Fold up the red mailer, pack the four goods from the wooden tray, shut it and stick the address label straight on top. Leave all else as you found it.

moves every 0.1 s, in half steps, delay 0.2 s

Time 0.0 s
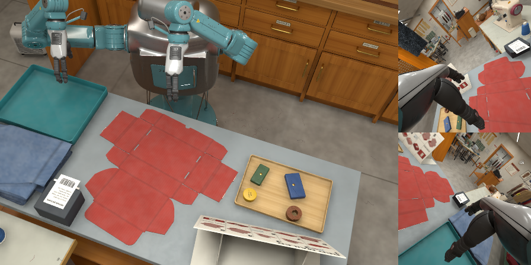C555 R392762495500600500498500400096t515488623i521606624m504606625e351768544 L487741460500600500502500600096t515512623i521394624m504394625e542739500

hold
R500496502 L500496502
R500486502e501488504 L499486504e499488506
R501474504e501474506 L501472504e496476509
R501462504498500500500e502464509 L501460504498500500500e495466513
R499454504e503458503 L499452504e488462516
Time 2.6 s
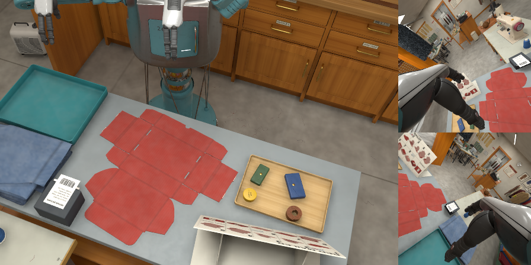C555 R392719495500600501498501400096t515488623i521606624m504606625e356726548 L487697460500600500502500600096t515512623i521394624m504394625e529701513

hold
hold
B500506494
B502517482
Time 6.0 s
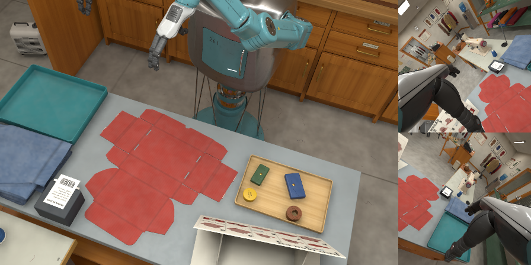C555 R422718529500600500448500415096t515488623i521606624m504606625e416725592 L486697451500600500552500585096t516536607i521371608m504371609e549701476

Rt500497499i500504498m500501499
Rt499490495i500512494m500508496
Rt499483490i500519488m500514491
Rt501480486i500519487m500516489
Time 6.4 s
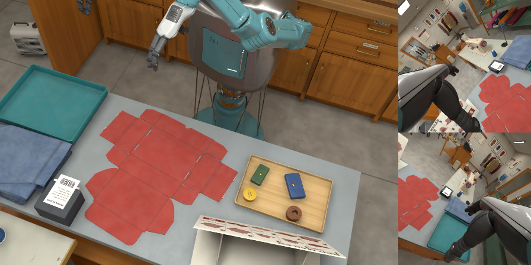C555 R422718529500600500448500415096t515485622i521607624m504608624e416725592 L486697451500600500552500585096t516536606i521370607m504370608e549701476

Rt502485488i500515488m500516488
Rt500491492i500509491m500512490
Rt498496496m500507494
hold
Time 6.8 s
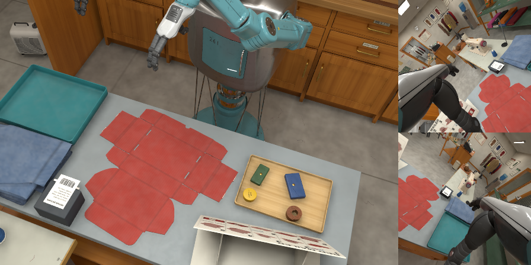C555 R422718529500600500448500415096t516465608i521628609m504627611e416725592 L486697451500600500552500585096t516536606i521370607m504370608e549701476

R503504497t500502501i500497503m500498502 L501504502500502500500
R516530477500490500500t501508506i500490508m500492507e500506510 L507538512503516497500e524526460
R530560452500480500500t501512509i500488510m500489510e498516510 L519578523506532493500e548554427
R540580434498472500500t501510508i500487509m500488509 L527606527509542490500e564566421
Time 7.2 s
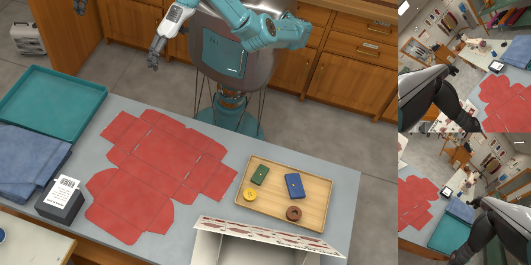C555 R424723526500600500452500412096t515468610i521624612m504625612e416726593 L487702453501600500558499581096t516536606i521370607m504370608e551703472

R547590425498470500500t500508506i500488508m500488508 L529618534511548488500e572560431
R547594425498468500500t500505504i500487508m500487508 L530624540513552487500e575548444
R549594425498468500500t500504502i500489506m500488506 L531626542513552487500e577542454
R549594423498468500500t500504502i500487504m500488503e496542458 L532628540513552487500e558558464
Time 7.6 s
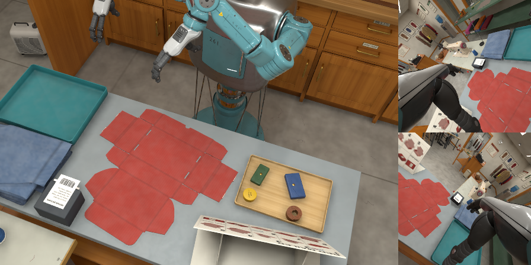C555 R432739512500600500470500405096t515478617i521612621m504613622e415732590 L493724459510599504580490559096t516536606i521370607m504370608e565715457

R550596421498468500500t500505503i500487502m500488501 L530628540513552487500e542574469
R548598421498466500500t500508504i500489500m500488500 L528628539513552487500
R547594423498468500500t500508504m500488500 L530624540513550489500
R549594423496468499500t500511503m500495500 L532624540513550489500
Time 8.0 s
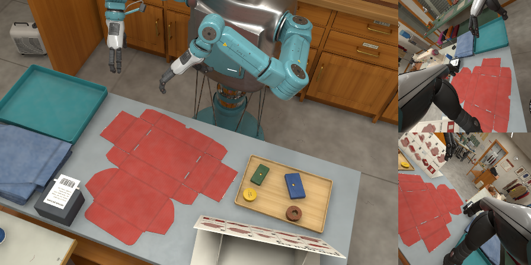C555 R442760495500600500494500400096t515483621i521594626m504597625e415741580 L500751468521597506594478524096t516536606i521370607m504370608e575729450

R549596423496468499500t500511502i500496500m500495500 L532624540511550488500
R547596423498468501500t500509501 L530624540511552486500
R547594423498468501500t500510500i500497500 L529624542511552486500
R548596421498468500500t500504501i500497500e532544434 L529624542511550488500
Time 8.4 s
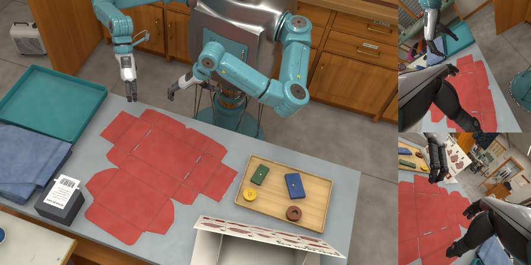C555 R452780479501600499518498402078t515496624i521589625m504590625e418751566 L507778476532595503594468486096t516536606i521370607m504370608e579747449

R548596421498468500500t500513501i500492500m500495500e539542431 L529624542511550490500
R547596423496468501500t500503500i500501500m500499500e547544431 L523596532508538492500
R549596423496468501500t500506500i500498500m500498500 L511548515505518495500
R537574441498476501500t500498499i500505500m500502500
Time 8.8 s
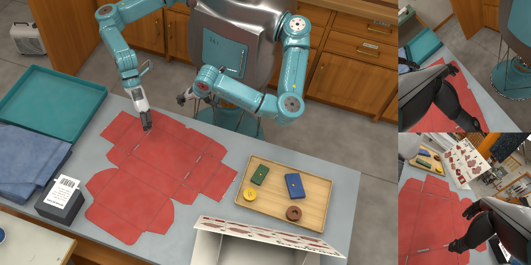C555 R462800462502600498541497409063t515507625i521584625m504586625e426761551 L514802484540592497580463453096t516536606i521370607m504370608e580761451

R518536469498488500500m500502500 L500500500500500500500
L500498500
Ri500501500
R500500500
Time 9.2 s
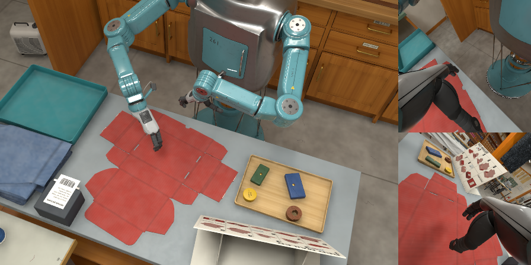C555 R467810454502600497551496414068t515505624i521588625m504588625e432765544 L514804484541591497579463451096t516536606i521370607m504370608e580762452

R502524500 L499520496
R503566503 L496554493
R503592503 L494580490
R501592502 L495588488
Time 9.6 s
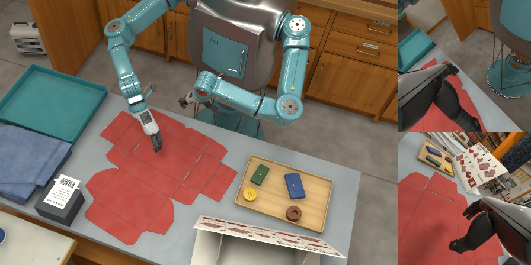C555 R467816454502600497550496414069t515505624i521589625m504588625e433768544 L514809484541591497579463451096t516536606i521370607m504370608e580764452

R501576502 L496568489
R501558502 L499532496
R500536500 L500508498
R499528504
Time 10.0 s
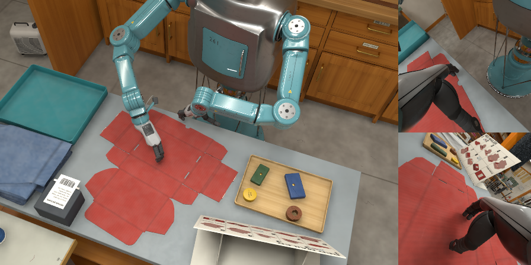C555 R468831454502600496550496414070t515503624i521589625m504588625e437775544 L513822482541591497579463451096t516536606i521370607m504370608e581771455

Rt500503501
hold
Rt500505501
hold
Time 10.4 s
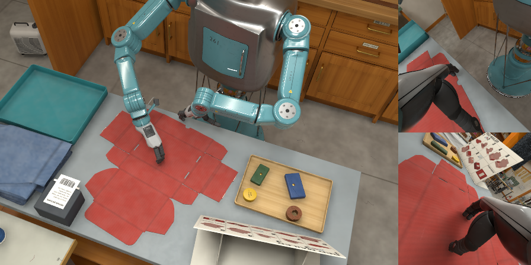C555 R468832454501600498550498414071t515502624i521589625m504588625e438775543 L513823482541591497579463451096t516536606i521370607m504370608e581771455

Rt501505501
Rt501506501 L495500497
hold
Rt501506501
Rt500507501
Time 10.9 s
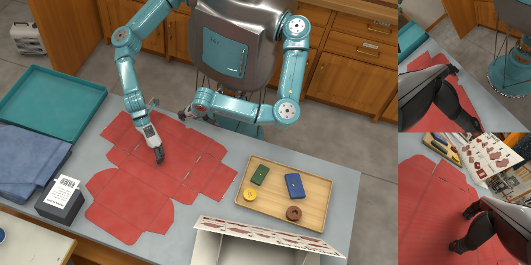C555 R468832454501600498550498414070t515503624i521589625m504588625e438775543 L513822482541591497579463451096t516536606i521370607m504370608e580771455

hold
Lm500504506
Rt501507500
Rt501508500 Lm500509506
Lm499512505
Lm497506505
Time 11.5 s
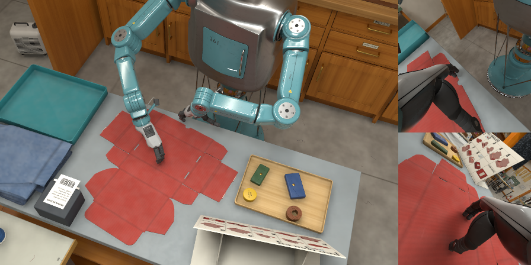C555 R468832454500600498550498414070t515504624i521589625m504588625e438775543 L513822482541591497579463451096t516536606i521370607m504374614e580771455

Rt500508500 Lm499514504
Lm501514503
Rt500509500 Lm502514503
Rt500509501 Lm501514501
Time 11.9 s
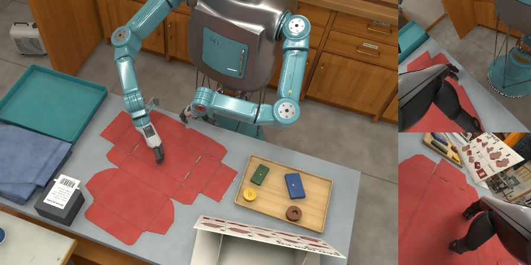C555 R468832454500600499550498414070t515504624i521589625m504588625e438775543 L513822482541591497579463451096t516536606i521370607m503390619e580771455

Lm501514501
Rt500509501 Lm500514500
Lm500514499
Rt500510501 Lm500514498
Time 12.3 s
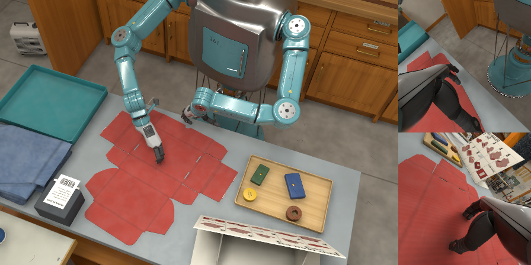C555 R468832454501600498550498414070t515504624i521589625m504589625e438775543 L513822482541591497579463451096t516536606i521370607m504407621e580771455

Lm500513497
Lm501513497
Lm501512496
L499502498m500512495
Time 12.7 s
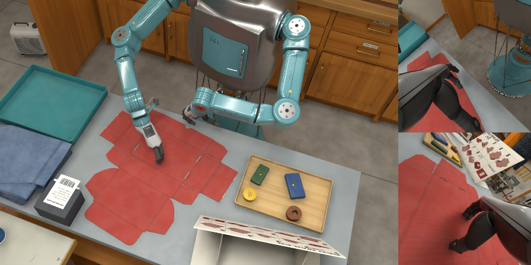C555 R468832454500600499550499414069t515504625i521589625m504589625e438775543 L513822482541591497579463451096t516536606i521370607m505426617e580771455

Lm500512495
Rt500510500 Lm500511494
Lm500510493
Rt500511500 Lm500510493
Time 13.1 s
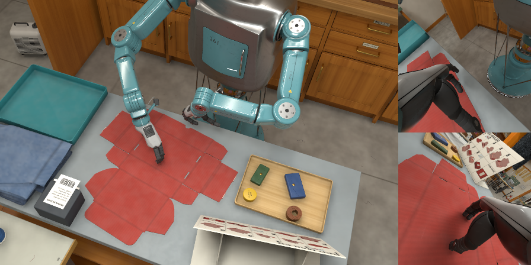C555 R468832454500600499550499414069t515504625i521589625m504589625e438775543 L513822482541591497579463451096t516536606i521370607m505439612e580771455

L499510498m500509492
L497526495m500509492
L497538493m501508492
L496542493m500507491
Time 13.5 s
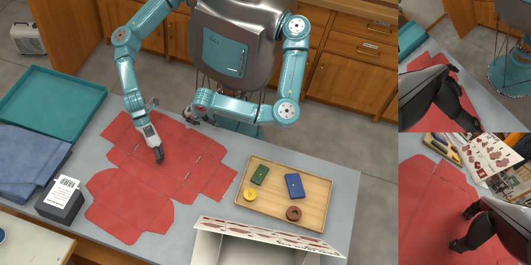C555 R468832454500600499550499414069t515505624i521589625m504589625e438775543 L512825482541591497579463451096t516536606i521370607m505450602e580772455

L492532490495500503500m500507491
L491516486486500507500m500506491
L497512487466500514500m500505491
L503512497438498528500m500505491
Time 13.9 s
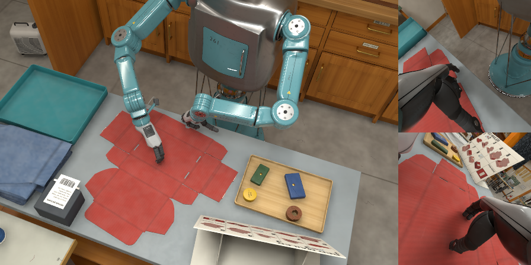C555 R468832454500600499550499414069t515505624i521589625m504589625e438775543 L511830480537593494580465452096t516536606i525371607m505459591e581774456

L507514506421496537500m500504491
L508518510419496536500m500503491e509528513
L508516510435496532500m500503490e500532516
Rt502510501 L510514509470498515500m500502491
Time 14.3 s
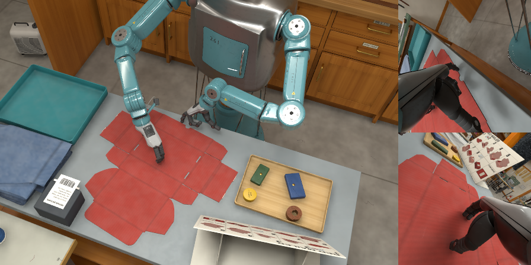C555 R468832454500600498550498414068t514505624i521589625m504589625e438775543 L511830481510587451590471467096t516536606i524367604m505464580e588776456

L511512505508500500500m500500493
Rt502510501 L508512500538502486500m500499495
L503512495558502479500m500498496
L499514487572502474500m500497497e510484492
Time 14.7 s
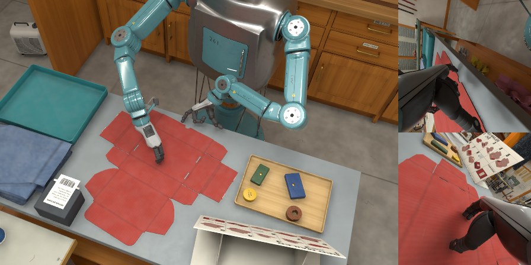C555 R467831454500600498550499414068t515506625i521589625m504589625e437775543 L513832483504587452591477466096t516536606i518368605m505465570e592777456

L498516483581502470500m500497497e498504501
Re498508508 L496520483586502469500m500497497e474514506
Rt502509500 L494518484576502473500m500497497
L492512484529500490500
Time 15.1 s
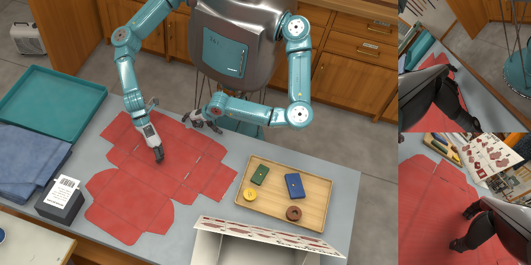C555 R468831454500600498551499414068t515506625i521589625m504589625e437774543 L513835482522597505586483453096t516536606i519366604m505462566e592776456

L491504486480500508500
L496500489448500519500
L499500494434498525500
L502502499429498530500
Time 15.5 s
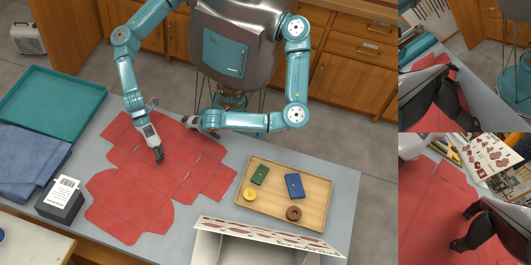C555 R467832454500600498551498414068t515506624i521589625m504589625e437774543 L512835480519598503587485452096t516536606i524367605m505460564e592776456

L501504502427498530500
L501504502425496529500
L500506500423496529500
Rt503508501 L497502495432494525500
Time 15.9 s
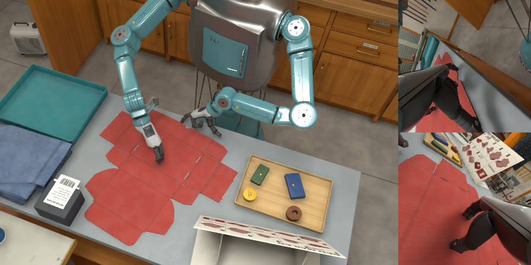C555 R468832454500600498551498414068t514506624i521589625m504589625e437774543 L511834480490586449591487461096t516536606i523366603m505460564e600781459

L496498491446494518500
L495498486467494511500
hold
L495500485494492501500
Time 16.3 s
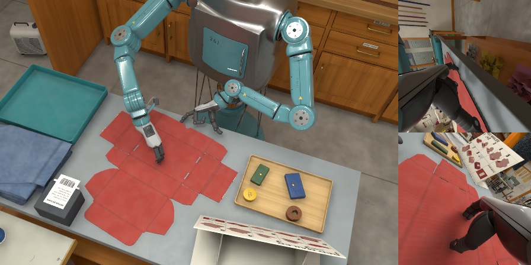C555 R468831454500600498551498414068t514506625i521589625m504589625e437774543 L511832480479565427593489464096t516536606i526366603m505460564e602789466

Rt504507500
hold
L495502486
L499500494504490493500
L507496506514488485500
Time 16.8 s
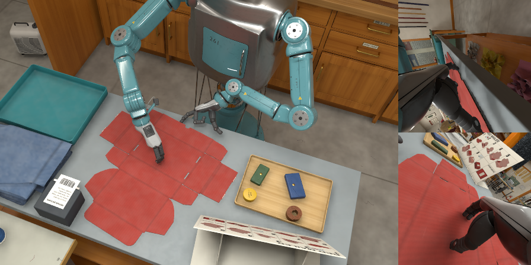C555 R467831454500600498551498414068t514506624i521589625m504589625e437774543 L511832479479564426593489464096t516536606i526366603m505460564e602790466

Rt504507501 L510496511530488476500
L507498512545492474500
L501502502560496471500e485458468
Rt504507501 L498508491571500470500
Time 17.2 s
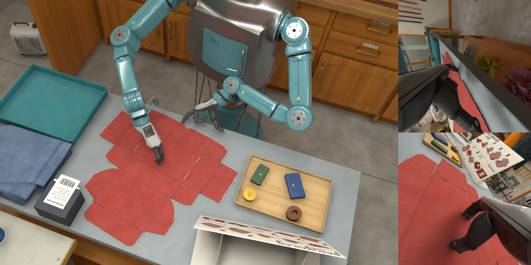C555 R467832454500600498551498414068t515505624i521589625m504589625e437774543 L513832482492576436593482467096t516536606i521369606m505460564e599787463

L495510485577500469500
L495514485578500467500
L494516482578500467500
Rt504507500 L492518482575500469500
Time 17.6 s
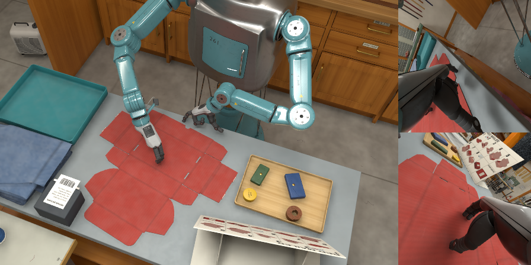C555 R467831454500600498551498414068t515505625i521589625m504589625e437774543 L514834482512598481588481457096t516536606i519368605m505460564e595778457

L492514484543500483500
Rt504506500 L491508486493500503500
R501526506497500497500 L495504486455500516500
L498502491439500524500
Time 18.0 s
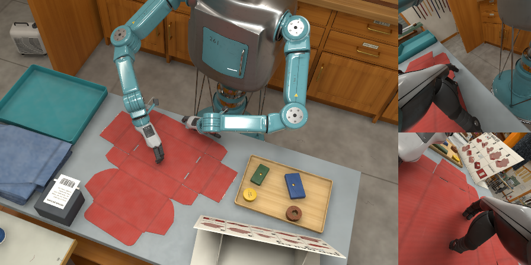C555 R467832454500600498551498414068t515505624i521589625m504589625e437774543 L512835481526594520586487450096t516536606i523369606m505460564e590779458

R501526504 L501502496430498528500
L502504500425498529500
Rt503506501 L501506502425498531500
L502508500423496531500
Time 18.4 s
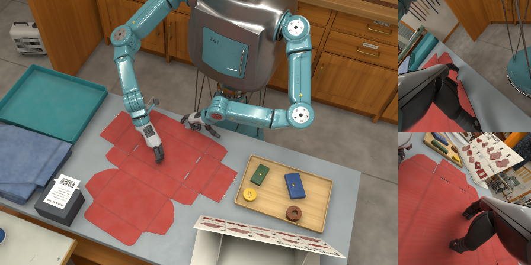C555 R467832454500600498551498414068t515506624i521589625m504589625e437774543 L511834479503596471589485457096t516536606i524367604m505460564e598779458

L499506496428494528500
Rt504506501 L496502491442494521500
Rt504505501 L495498486457494515500
L494498484476492507500
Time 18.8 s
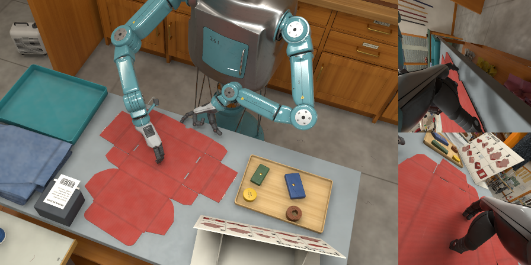C555 R468831454500600498551498414068t514506624i521589625m504589625e437774543 L511833479483574435592489463096t516536606i525366603m505460564e603789465

hold
Rt505505501 L495502485494492499500
hold
L498502491501492496500
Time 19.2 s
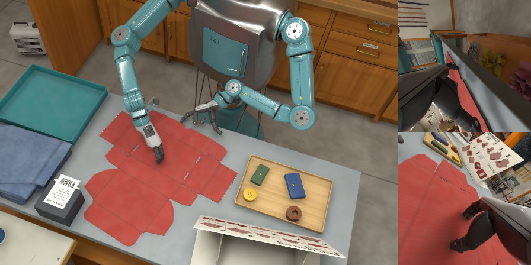C555 R467831454500600498551498414067t514506625i521589625m504589625e437774543 L511832479479565426593489464096t516536606i527366604m505460564e603791467

L505498503511488486500
Rt506504500 L509492513526486475500
Rt506504500 L504490509544488463500
Rt506503500 L498488501559492452500e447472471
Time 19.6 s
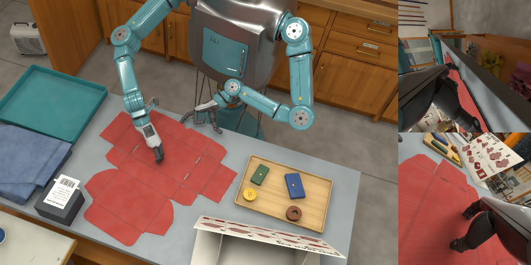C555 R467831454500600498551498414068t514506625i521589625m504589625e437774543 L512832480487570430593485467096t516536606i522368605m505460564e600790466

L492488492570494447500e442476478
L489494485574494448500e438480483
L486504480571496451500
L486510480554498463500
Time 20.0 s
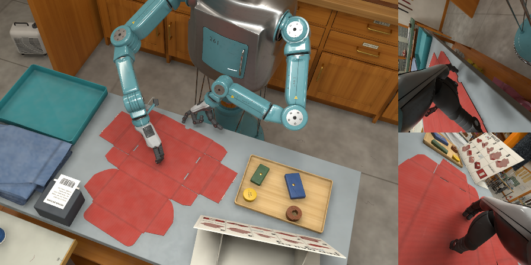C555 R467832454500600498551498414068t515506624i521589625m504589625e437774543 L513830481519592466586468461096t516536606i520369606m505460564e588785461

L488510481520498484500
Rt506503501 L493510486480498506500
L500512498445498524500
L508514508424498535500
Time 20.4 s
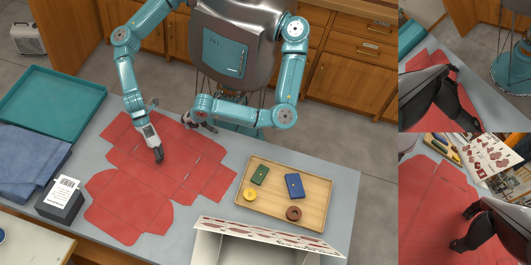C555 R467832454500600498551498414068t515506624i521589625m504589625e437774543 L510830479536593492581465453096t516536606i523369606m505460564e582783461

Rt507502501 L511516513419498538500
L509518513428498534500
L510516511462498520500
L513514507501500504500
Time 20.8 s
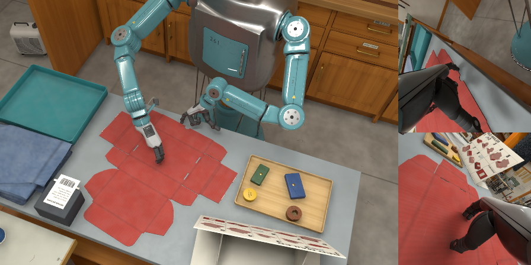C555 R467831454500600498551498414068t514506625i521589625m504589625e437774543 L511830481505583444591473469096t516536606i525368605m505460564e592788463

Rt508502500 L510514502533502489500
L505514497556502480500
L500514492572502474500
L497518487581502470500
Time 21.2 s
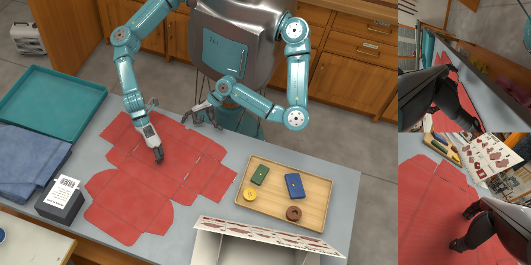C555 R467831454500600498551498414068t515506624i521589625m504589625e437774543 L513832482505589455591477465096t516536606i518368605m505460564e596786462

Rt507502501 L495520485586500469500
L495520485579500471500
L494512484533502489500
Rt507502501 L491506486482502508500
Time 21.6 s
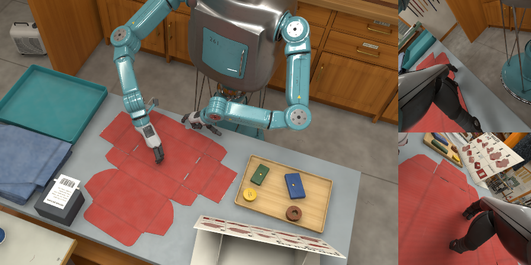C555 R467831454500600498551498414068t515505624i521589625m504589625e437774543 L513835481524596511586484452096t516536606i520367604m505460564e590783460

L496502491448500519500
L499502496436498526500
L502502500429498530500
Rt507501500 L503504503423498531500
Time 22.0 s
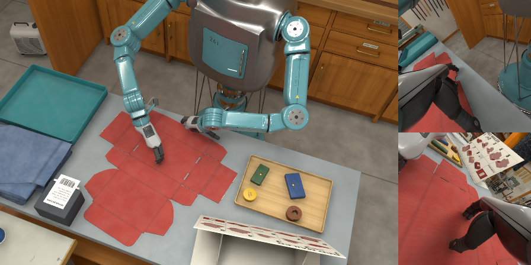C555 R467831454500600498551498414068t515506625i521589625m504589625e437774543 L511835479516599498587485453096t516536606i524367605m505460564e595783460

L501506502423496531500
L500508500423494531500
L499504498432494527500
L496500491446494518500
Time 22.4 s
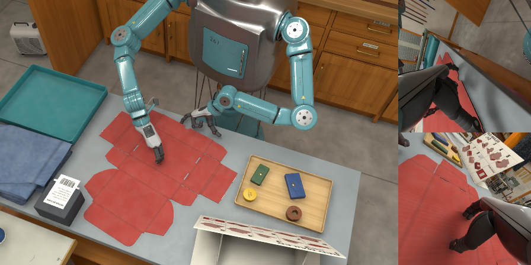C555 R467831454500600498551498414068t515506624i521589625m504589625e437774543 L511833478490586449591487460096t516536606i525366603m505460564e604789466

Rt508501501 L495498486467492511500
L495500486483492502500
hold
L493502486496492499500
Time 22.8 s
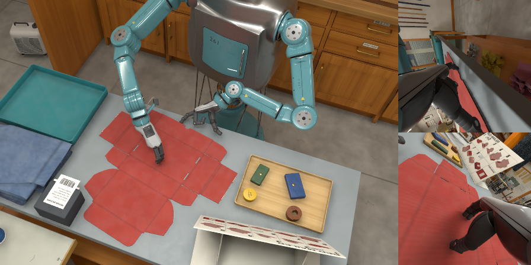C555 R467831454500600497551498414068t515506624i521589625m504589625e437774543 L511832478479564426593489464096t516536606i527365603m505460564e606794471

hold
Rt508500500 L495504486
Rt509500500 L501500496506488493500
L508496510516486483500
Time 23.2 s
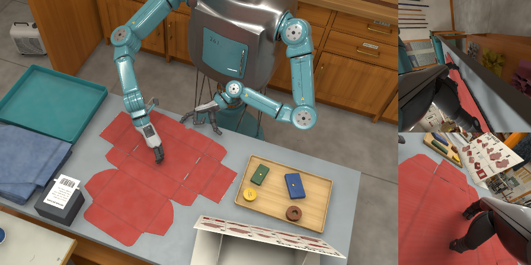C555 R467831454500600498551498414068t515505625i521589625m504589625e437774543 L511832478478564426592489463096t516536606i527365603m505460564e606794471

L507492514532486471500
L504490511549488460500
L496488499563490451500e436482476
L492490490573492445500e427480480
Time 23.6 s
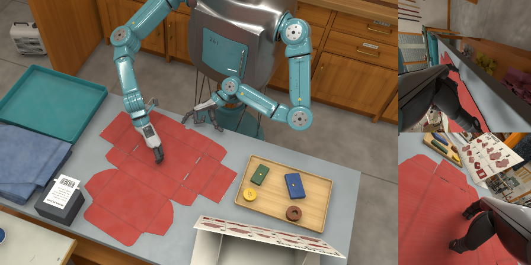C555 R467831453500600498551498414069t516505624i521589625m504589625e437774543 L513831481498581441592478466096t516536606i520370606m505460564e598792468

L487498485575496446500e424480484
L486508482571498451500
Rt507501501 L486510480544498469500
L488510481506498491500
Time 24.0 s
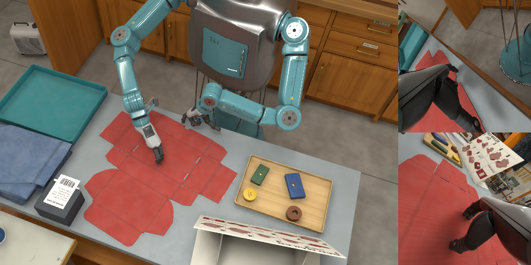C555 R467832453500600498551498414069t516505624i521589625m504589625e437774543 L511830480536593492580465452096t516536606i520369606m505460564e583788465

L496510491464498514500
L505512505431498531500
L511514513419498538500
L511518513419498538500
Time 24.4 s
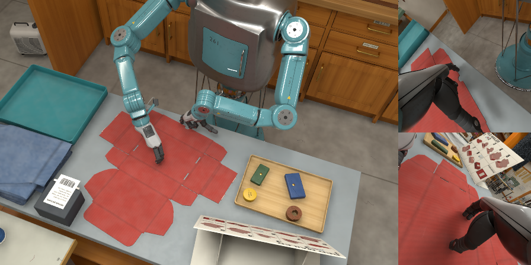C555 R467831454500600498551498414068t515505625i521589625m504589625e437774543 L510830479524593473585466459096t516536606i526368605m505460564e586789465

Rt508500501 L510518511442498529500
L510516509478498513500
L509514504515500497500
Rt508500500 L506512499543502485500
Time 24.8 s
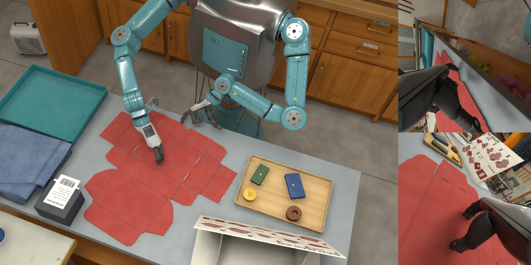C555 R467831453500600498551498414068t515505625i521589625m504589625e437774543 L512831481502581442592476469096t516536606i522367604m505460564e596793468

L503514495563502476500
L498516489579502471500
L497518485586502469500
L496522483588502467500
